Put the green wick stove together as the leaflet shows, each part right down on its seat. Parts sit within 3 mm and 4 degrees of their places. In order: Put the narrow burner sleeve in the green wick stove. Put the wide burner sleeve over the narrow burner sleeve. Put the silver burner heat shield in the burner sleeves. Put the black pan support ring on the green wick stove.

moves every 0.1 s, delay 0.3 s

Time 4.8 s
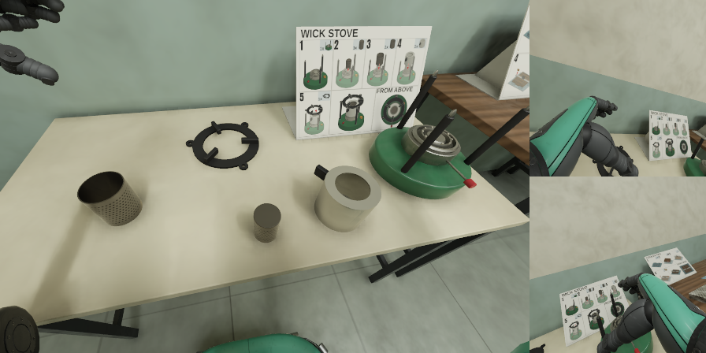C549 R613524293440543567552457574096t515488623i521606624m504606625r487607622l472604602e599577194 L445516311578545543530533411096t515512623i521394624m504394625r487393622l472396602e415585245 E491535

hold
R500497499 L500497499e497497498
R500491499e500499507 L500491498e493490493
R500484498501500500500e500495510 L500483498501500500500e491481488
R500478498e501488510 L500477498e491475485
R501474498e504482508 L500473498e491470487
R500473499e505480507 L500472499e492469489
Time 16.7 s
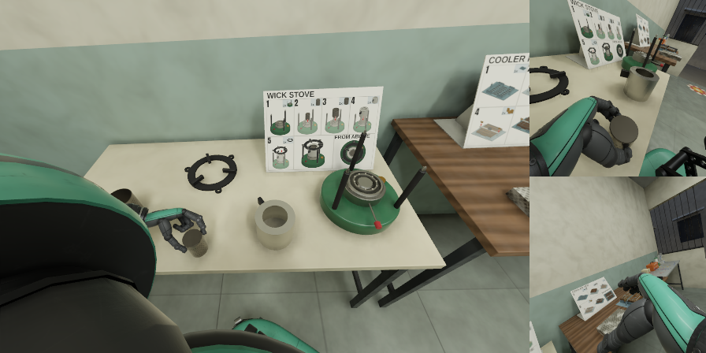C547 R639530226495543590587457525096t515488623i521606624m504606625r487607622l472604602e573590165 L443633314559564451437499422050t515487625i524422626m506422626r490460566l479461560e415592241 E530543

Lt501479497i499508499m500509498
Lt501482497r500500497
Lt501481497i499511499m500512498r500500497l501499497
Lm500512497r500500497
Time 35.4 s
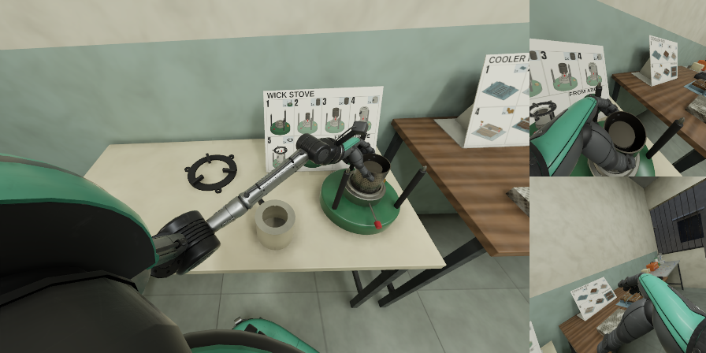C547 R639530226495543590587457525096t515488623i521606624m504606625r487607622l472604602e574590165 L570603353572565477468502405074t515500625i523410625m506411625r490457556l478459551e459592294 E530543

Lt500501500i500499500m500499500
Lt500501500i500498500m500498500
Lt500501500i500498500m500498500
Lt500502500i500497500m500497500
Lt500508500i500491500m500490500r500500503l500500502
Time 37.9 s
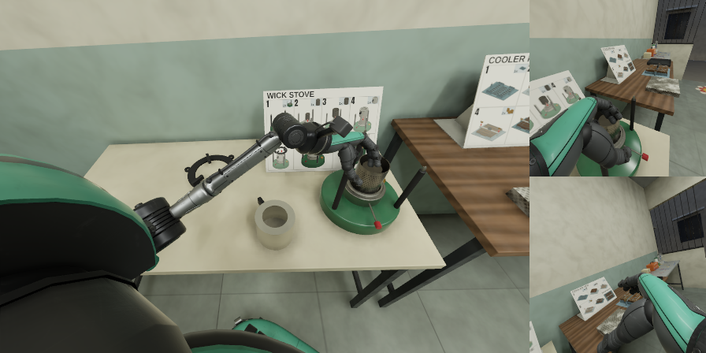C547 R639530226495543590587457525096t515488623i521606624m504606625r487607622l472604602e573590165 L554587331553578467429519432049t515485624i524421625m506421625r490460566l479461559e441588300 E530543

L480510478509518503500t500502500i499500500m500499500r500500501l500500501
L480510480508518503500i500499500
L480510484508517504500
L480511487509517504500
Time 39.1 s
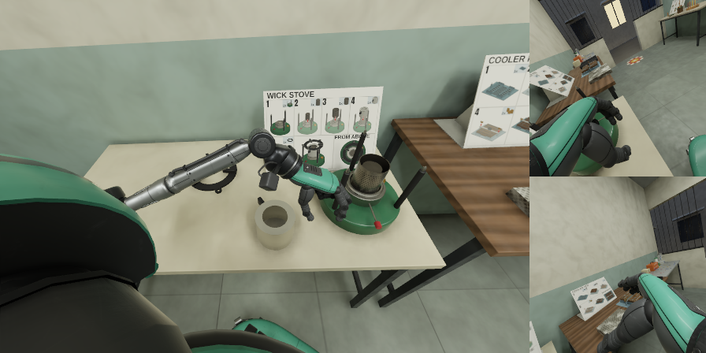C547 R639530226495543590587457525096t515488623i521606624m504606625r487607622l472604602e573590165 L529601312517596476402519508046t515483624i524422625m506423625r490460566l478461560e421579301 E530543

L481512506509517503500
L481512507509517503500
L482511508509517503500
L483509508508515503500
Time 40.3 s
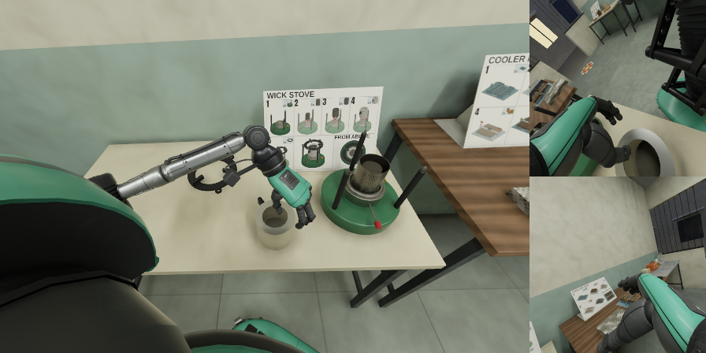C547 R639530226495543590587457525096t515488623i521606624m504606625r487607622l472604602e574590165 L511612319500600499420500560046t515483624i524422625m506423625r490460566l478461560e418573304 E530543

L501523500t500492499i500503500m500503500r500500498l501500498
L500524500t500496500i500504500m500504500r500501500l501500500
L500520500t500492500i500509500m500509500
L500514500t500491500i500512500m500511500r500500501l500500501
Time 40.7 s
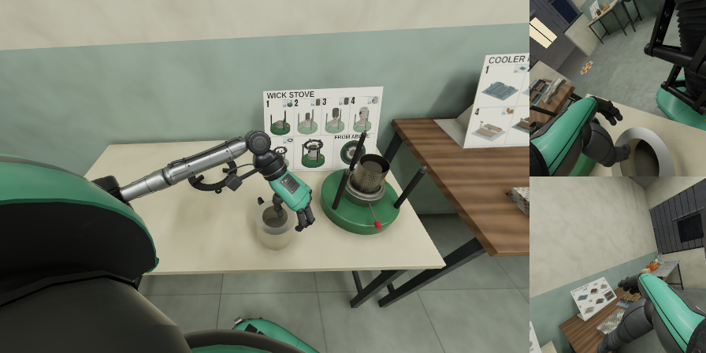C547 R639530226495543590587457525096t515488623i521606624m504606625r487607622l472604602e573590165 L512616319500600499420500560042t515481624i524424625m506424625r490460566l478461560e419574304 E530543

L500507500t500490500i500512500m500511500
Lt500499500i500501500m500501500
Lt500495499i499502499m500502499r500500498l500500498
Lt500499500i500504500m500504500r499500500l500500499
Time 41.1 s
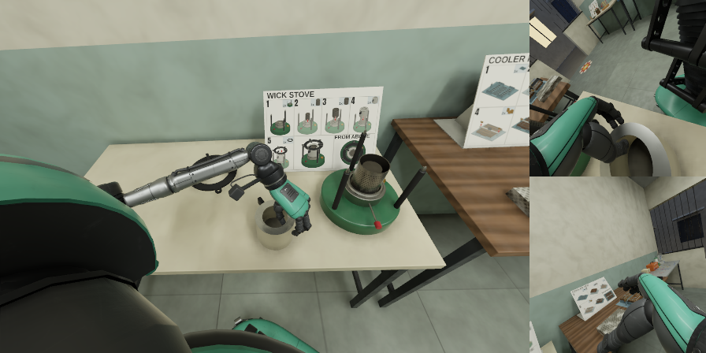C547 R639530226495543590587457525096t515488623i521606624m504606625r487607622l472604602e573590165 L512624319500600499420500560023t515472624i524434625m506434625r490460566l479461560e419576302 E530543

Lt500498500i500504500m500504500r500500501l500501500
Lt500503501i500504501m500501501r500500501l500500501
Lt500497499i500500499m500499499
Lt501491498i499502499m500502499r500500497l500499498
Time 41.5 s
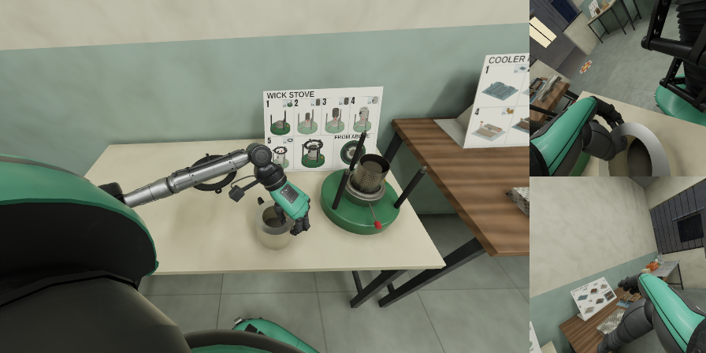C547 R639530226495543590587457525096t515488623i521606624m504606625r487607622l472604602e573590165 L512624319500600499420500560015t515468624i524438625m506438625r490460565l479461559e419576302 E530543

Lt501487497i499504498m500504498l501500497
Lt501490497i499505498m500505498r500500497l501499497
Lt500490497i499507498m500506498r500500497l501499498
Lr500500497l501499498
Lr500500497l500500498
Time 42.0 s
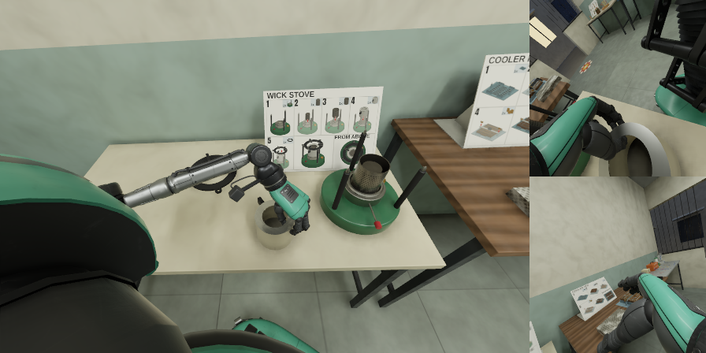C547 R639530226495543590587457525096t515488623i521606624m504606625r487607622l472604602e573590165 L512624319500600499420500560013t516466624i523438625m506438625r490460564l478461558e419576302 E530543

Lr500500497l500500498
hold
Lr500499497l500499498
hold
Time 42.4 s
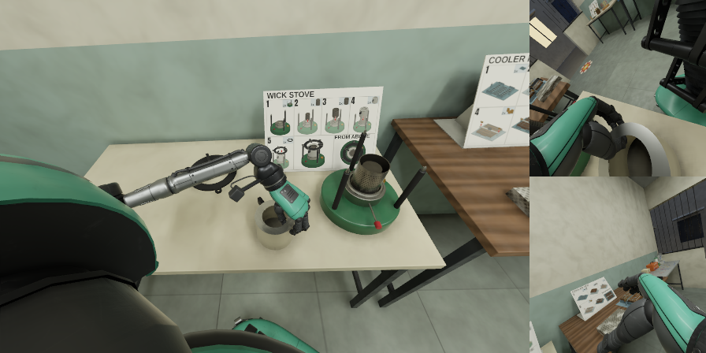C547 R639530226495543590587457525096t515488623i521606624m504606625r487607622l472604602e573590165 L512624319500600499420501560012t515466624i523439625m507439625r490460561l479460555e419576302 E530543

L500498500
Lm499506498r500499499l500499498
hold
hold
L501489500r499499499
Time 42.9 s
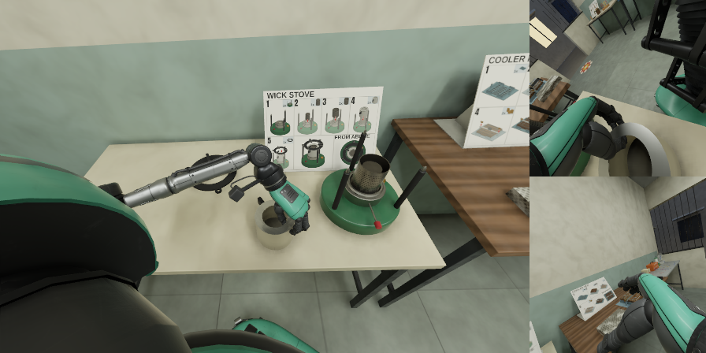C547 R639530226495543590587457525096t515488623i521606624m504606625r487607622l472604602e573590165 L512624319500600499420501560012t515466624i523439625m507439625r490459557l479459552e419576302 E530543

L502477500500499500500
L506466502500496500500
L511459502500492500500
L518457504500487500500
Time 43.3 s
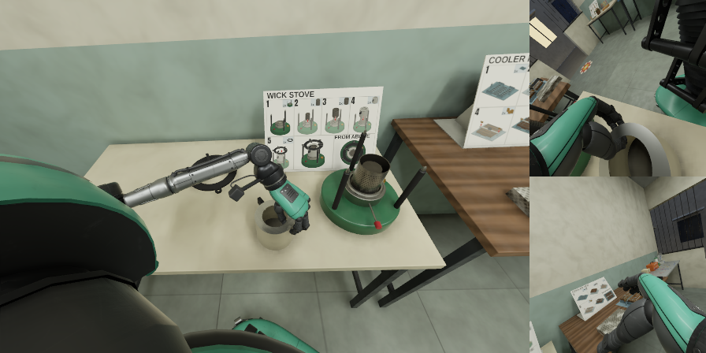C547 R639530226495543590587457525096t515488623i521606624m504606625r487607622l472604602e574590165 L512623319500600499420501560012t515467624i523439625m506440625r490458557l478458551e419576302 E530543

L523458506500483501500i500505499m500505498r500499500
L524460508500481501500
L524461509500480500500
L523462509500480500500
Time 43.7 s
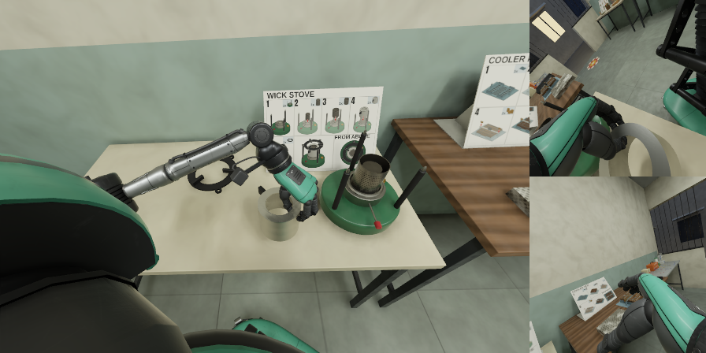C547 R639530226495543590587457525096t515488623i521606624m504606625r487607622l472604602e574590165 L516607320501600499414501551012t515467624i523440625m506440625r490458556l478458551e421573306 E530543

L522462509500480500500
L520463510500480500500
L519463510501480500500
L518462511501480500500
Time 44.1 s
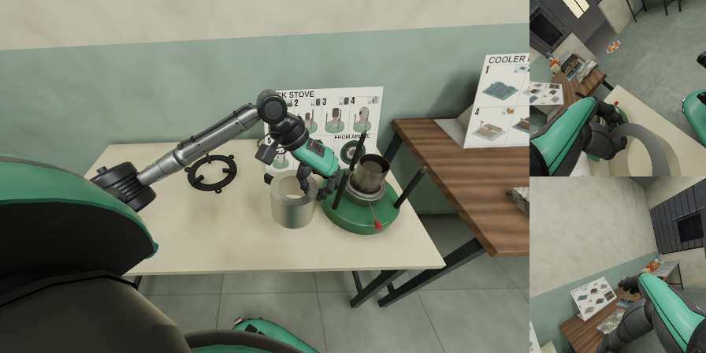C547 R639530226495543590587457525096t515488623i521606624m504606625r487607622l472604602e573590165 L526591324500600499403500525012t515467624i524440625m506440625r490457556l478458551e429572311 E530543

L516462511500480500500
L515462511500480500500
L514463510500481500500
L513465511500481500500
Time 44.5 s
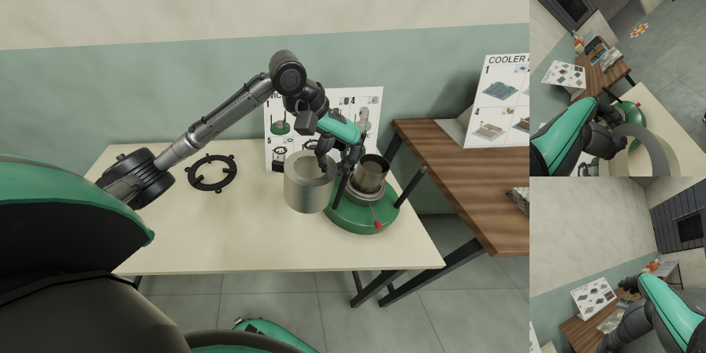C547 R639530226495543590587457525096t515488623i521606624m504606625r487607622l472604602e573590165 L534576328500600499400500496012t515467624i524440625m506440625r490457556l478458551e438568317 E530543

L513468512500480501500
L513472513500480501500
L513476513500480500500
L512483514500480500500
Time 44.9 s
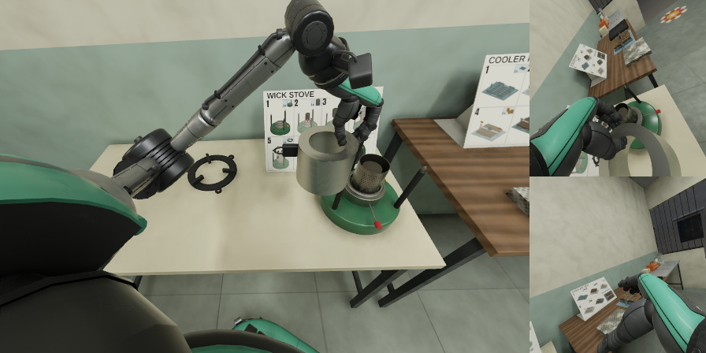C547 R639530226495543590587457525096t515488623i521606624m504606625r487607622l472604602e573590165 L540561333500600499405500468012t515467624i524440625m506440625r490457556l478458551e449561322 E530543

L512488516500481500500
L513493517500481501500
L513498517501480501500
L514503517501480500500
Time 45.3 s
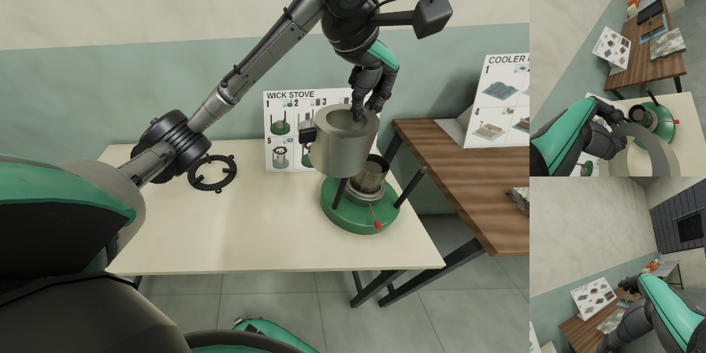C547 R639530226495543590587457525096t515488623i521606624m504606625r487607622l472604602e573590165 L546551339500600498419499442012t515467624i524440625m506440625r490457556l478458551e458554324 E530543

L514507517500480500500
L514511518500481500500
L513514518500481500500
L513514516500480500500
